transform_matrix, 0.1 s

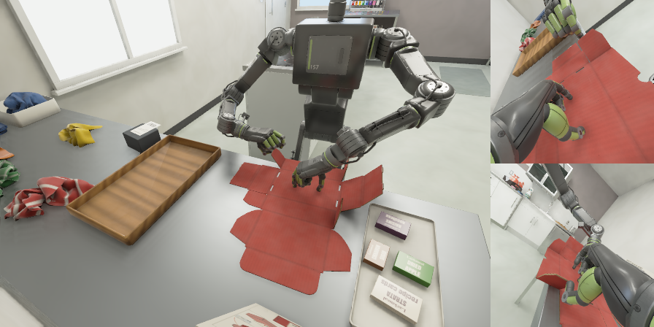R 438 -97 926, 3 61 -79, 4 79 61, 23, tips 16 22 105, 17 75 107, 6 44 74, -10 40 66, -21 39 60. L 533 42 877, 1 -1 -100, -12 99 -1, 43, tips 14 -7 124, 15 -86 125, 6 -44 69, -10 -41 62, -21 -40 56. Base. Camera 1168 131 1450, -71 -36 -60, -41 91 -6
right matrix: -0.999 0.040 0.027 0.438 0.049 0.791 0.610 -0.097 0.003 0.611 -0.792 0.926; gripper: 0.023; thumb: 0.016 0.022 0.105; index: 0.017 0.075 0.107; middle: 0.006 0.044 0.074; ring: -0.010 0.040 0.066; little: -0.021 0.039 0.060
left matrix: -0.992 -0.123 0.008 0.533 -0.123 0.992 -0.008 0.042 -0.007 -0.009 -1.000 0.877; gripper: 0.043; thumb: 0.014 -0.007 0.124; index: 0.015 -0.086 0.125; middle: 0.006 -0.044 0.069; ring: -0.010 -0.041 0.062; little: -0.021 -0.040 0.056
base: 0.000 0.000 0.000

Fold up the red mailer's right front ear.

right matrix: -0.999 0.044 0.029 0.438 0.052 0.789 0.612 -0.088 0.004 0.612 -0.791 0.927; gripper: 0.025; thumb: 0.015 0.019 0.107; middle: 0.006 0.044 0.075; ring: -0.010 0.040 0.067
left matrix: -0.992 -0.122 0.000 0.530 -0.122 0.992 -0.004 0.045 0.001 -0.004 -1.000 0.863; gripper: 0.047; thumb: 0.015 -0.005 0.124; index: 0.015 -0.089 0.125; middle: 0.006 -0.044 0.071; ring: -0.010 -0.041 0.063; little: -0.021 -0.039 0.057
